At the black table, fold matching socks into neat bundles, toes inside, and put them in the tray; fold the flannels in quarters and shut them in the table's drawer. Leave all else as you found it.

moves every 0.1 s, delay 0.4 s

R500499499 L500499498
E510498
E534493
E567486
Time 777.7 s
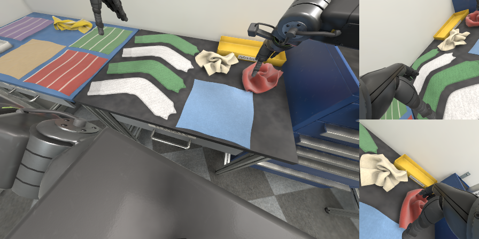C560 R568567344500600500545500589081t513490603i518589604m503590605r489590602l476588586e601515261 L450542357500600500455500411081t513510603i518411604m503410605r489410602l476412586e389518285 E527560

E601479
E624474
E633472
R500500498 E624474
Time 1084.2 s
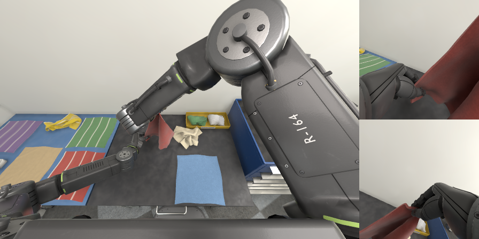C550 R476596343511593536527463589000t513530605i522540605m506540605r491536547l482535543e525518299 L455646342560557556564507424000t512467606i520457606m504457606r492464547l482465543e390596256 E500550

R519503493501489507500e535501513 L503491496501510504500
R523504492501487509500e544505516 L504489496501513506500
R526505491501486510500e551507516 L506488495501515506500
R527505490501484511500e554507513 L505487494501516507500
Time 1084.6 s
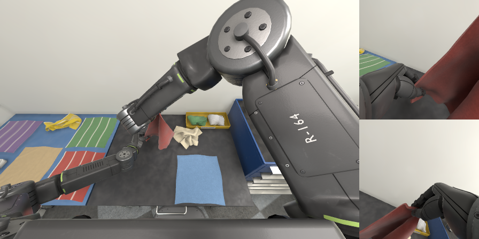C550 R478596342507593537524463590000t513530605i522540605m506540605r491536547l482535543e528517300 L455645342561558554562508422000t512467606i520457606m504457606r492464547l482465543e390596257 E500550

R527506489501483512500e556510510 L505486494501517507500
R528506489501483512500e558511507 L504486494501517507500
R527506489501484512500e560516505 L505486494500516507500
R526506490501485511500e560521503 L505487495500515507500
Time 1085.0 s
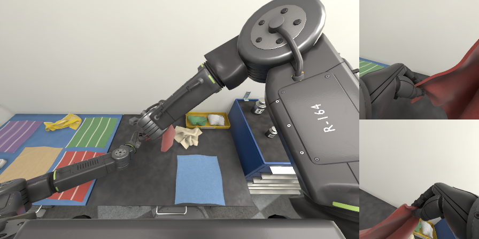C550 R485598339490592537513464592000t513530605i522540605m506540605r491536547l482535543e543519305 L457642340564562544547513413000t512467606i520457606m504457606r492464547l482465543e386591257 E500550

R523505492501487510500e555521500 L505488495500513506500
R519504492501488508500e548522498 L504490496501512505500
R513502494e533516497 L502493497
hold
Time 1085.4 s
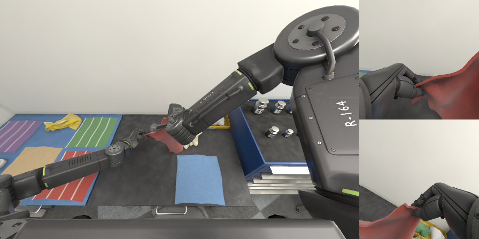C550 R492599337474590536502464593000t513530605i522540605m506540605r491536547l482535543e562523307 L458638339566567534532516407000t512467606i520457606m504457606r492464547l482465543e383584258 E500550

Rm498492496
hold
hold
hold
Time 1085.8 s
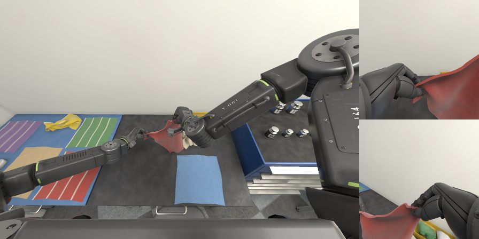C550 R496600335464587533495463593000t513530605i522540605m506540605r491536547l482535543e574528306 L458635337566570528521518404000t512467606i520457606m504458606r492464547l482465543e381581259 E500550

hold
hold
hold
hold
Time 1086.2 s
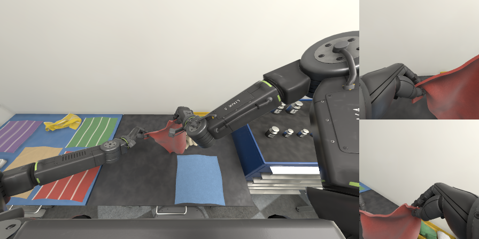C550 R496600335464587533495463593000t513530605i522540605m505539605r491536547l482535543e575528306 L458635337566570528521518404000t512467606i520457606m504458606r492464547l482465543e381581259 E500550

hold
hold
hold
hold
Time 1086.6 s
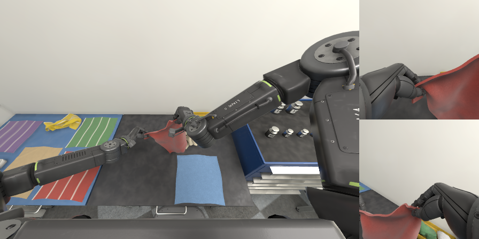C550 R496600335464587533495463593000t513530605i522540605m505539605r491536547l482535543e575528306 L458635337566570528521518404000t512467606i520457606m504458606r492464547l482465543e381581259 E500550

hold
hold
hold
hold
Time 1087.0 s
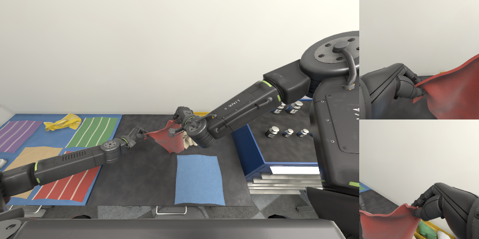C550 R496600335464587533495463593000t513530605i522540605m505539605r491536547l482535543e575528306 L458635337566570528521518404000t512467606i520457606m504458606r492464547l482465543e381581259 E500550

hold
hold
hold
hold
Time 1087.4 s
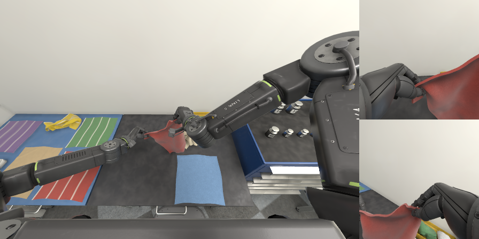C550 R496600335464587533495463593000t513530605i522540605m505539605r491536547l482535543e575528306 L458635337566570528521518404000t512467606i520457606m504458606r492464547l482465543e381581259 E500550

hold
hold
hold
hold
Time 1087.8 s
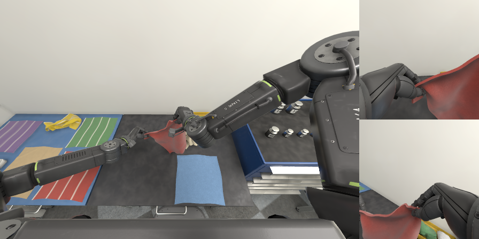C550 R496600335464587533495463593000t513530605i522540605m505539605r491536547l482535543e575528306 L458635337566570528521518404000t512467606i520457606m504458606r492464547l482465543e381581259 E500550

hold
hold
hold
hold
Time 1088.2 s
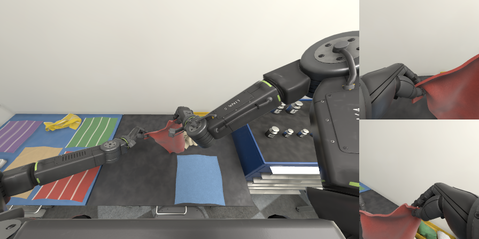C550 R496600335464587533495463593000t513530605i522540605m505539605r491536547l482535543e575528306 L458635337566570528521518404000t512467606i520457606m504458606r492464547l482465543e381581259 E500550

hold
hold
hold
hold
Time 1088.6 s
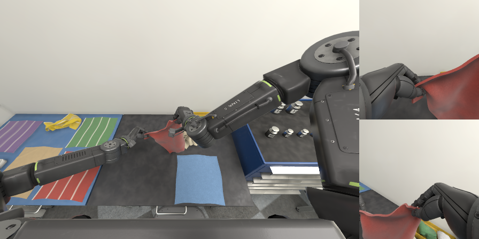C550 R496600335464587533495463593000t513530605i522540605m505539605r491536547l482535543e575528306 L458635337566570528521518404000t512467606i520457606m504458606r492464547l482465543e381581259 E500550

hold
hold
hold
hold
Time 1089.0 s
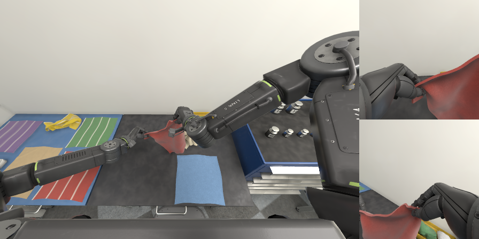C550 R496600335464587533495463593000t513530605i522540605m505539605r491536547l482535543e575528306 L458635337566570528521518404000t512467606i520457606m504458606r492464547l482465543e381581259 E500550

hold
hold
hold
hold
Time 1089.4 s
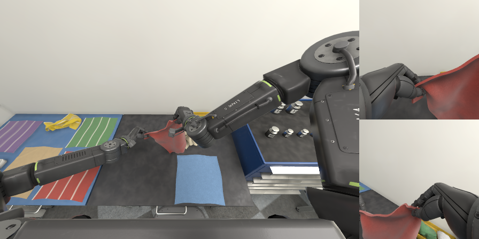C550 R496600335464587533495463593000t513530605i522540605m505539605r491536547l482535543e575528306 L458635337566570528521518404000t512467606i520457606m504458606r492464547l482465543e381581259 E500550

hold
hold
hold
hold
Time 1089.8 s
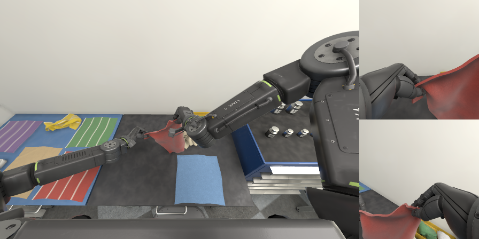C550 R496600335464587533495463593000t513530605i522540605m505539605r491536547l482535543e575528306 L458635337566570528521518404000t512467606i520457606m504458606r492464547l482465543e381581259 E500550

hold
hold
hold
hold
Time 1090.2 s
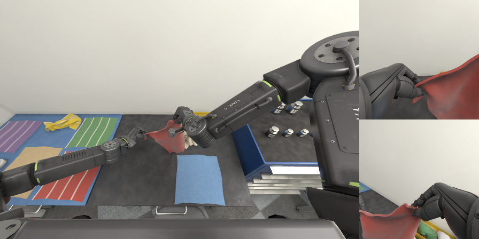C550 R496600335464587533495463593000t513530605i522540605m505539605r491536547l482535543e575528306 L458635337566570528521518404000t512467606i520457606m504458606r492464547l482465543e381581259 E500550

hold
hold
hold
Le500493507
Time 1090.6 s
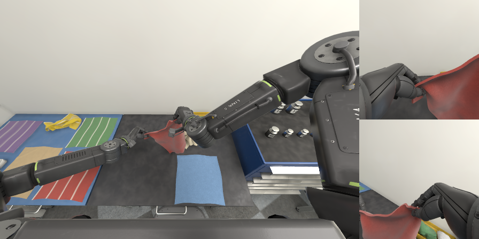C550 R496600335464587533495463593000t513530605i522540605m505539605r491536547l482535543e575528306 L458635337566570528521518404000t512467606i520457606m504458606r492464547l482465543e381581259 E500550

Le499486513
Le500481518
R501500499 Le500480519
Le501479520
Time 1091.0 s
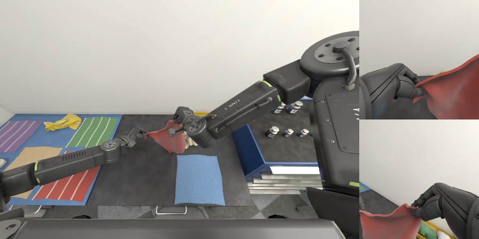C550 R496600335464587533495463593000t513530605i522540605m505539605r491536547l482535543e575528306 L459636337566570528521518404000t512467606i520457606m504458606r492464547l482465543e381581259 E500550

Le502479520
Le504478522
L501499499500502501500e504480519
R502500500e504505500 L500498500500505502500e503483513
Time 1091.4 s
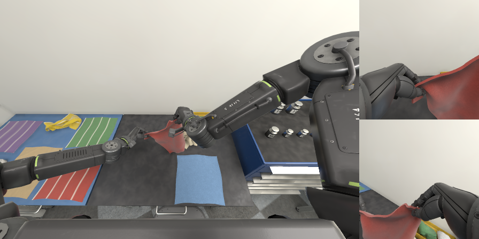C550 R496601335464587533495463593000t513530605i522540605m505539605r491536547l482535543e575528306 L459636337566569528521518404000t512467606i520457606m504458606r492464547l482465543e381574265 E500550

Re507509501 L500497500500508503500
R502501501 L499496500501511504500
R502501501e507511501 L499495499501513504500
R502502501 L498493500501515505500
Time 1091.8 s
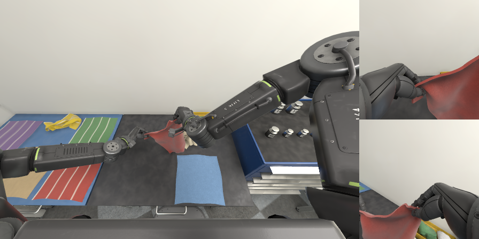C550 R496601335464587533495463593000t513530605i522540605m505539605r491536547l482535543e575529306 L459635337567570527520518404000t512467606i520457606m504458606r492464547l482465543e382568270 E500550

R502502501 L497492500501515505500
R502502501 L498491500502517505500
R503502501500501501500 L498490500502517505500
R503502501 L497490500502518506500
